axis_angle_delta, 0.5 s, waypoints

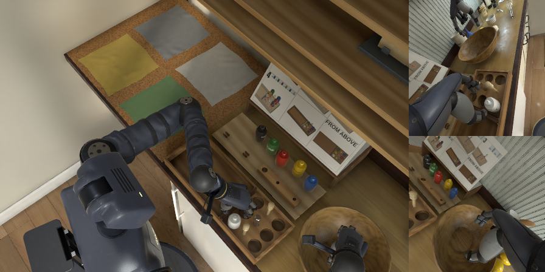R 574 -276 203, 0 0 -100, 87 50 0, 69, tips 15 5 124, 24 89 125, 6 89 126, -10 40 66, -21 39 59. L 386 -42 143, 0 0 -100, -86 51 0, 48, tips 15 -15 124, 24 -78 125, 7 -78 125, -10 -40 66, -22 -40 59. Base. Camera 113 -374 1332, 22 45 -87, 90 -44 0

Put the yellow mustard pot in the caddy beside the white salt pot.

right position: 0.0 0.0 0.0; gripper: 6.9; thumb: 0.0 0.0 0.0; index: 0.0 -0.1 0.0; middle: 0.0 0.0 0.0; ring: 0.0 0.0 -0.1; little: 0.0 0.0 0.0
left position: 6.9 1.6 0.4; gripper: 4.8; thumb: 0.0 0.0 0.0; index: 0.0 -0.1 0.0; middle: 0.0 -0.1 0.0; ring: 0.0 0.0 0.0; little: 0.1 0.0 0.0
